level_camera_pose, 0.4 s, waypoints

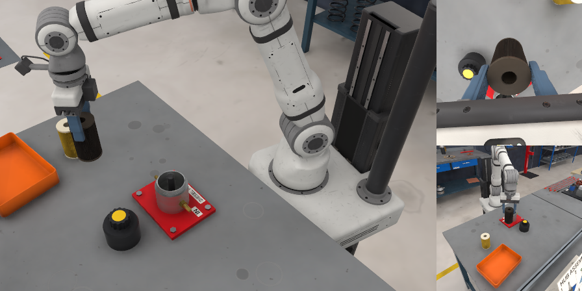R -288 621 719, 0 100 1, 1 -1 100, 56. Base. Camera 846, 0 69 73, 100 0 0
R428655430500600501501499600056 B500500500

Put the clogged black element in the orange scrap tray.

R387664437499600500511500599045
